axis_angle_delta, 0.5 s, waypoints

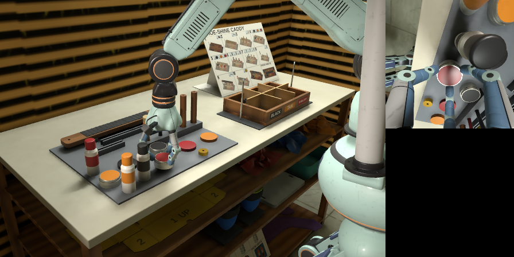R 363 371 49, 0 1 -100, 99 -13 0, 47, tips 0 -32 146, 27 16 146, -27 16 146. Base. Camera -285 911 527, 64 -64 -43, -70 -71 2

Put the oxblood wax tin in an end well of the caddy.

position: -4.1 -18.8 3.6; rotation: -0.37 0.30 -0.88 0.6; gripper: 3.2; thumb: 0.0 0.5 -0.2; index: -0.7 -0.4 -0.2; middle: 0.7 -0.4 -0.2
base: 0.0 0.0 0.0
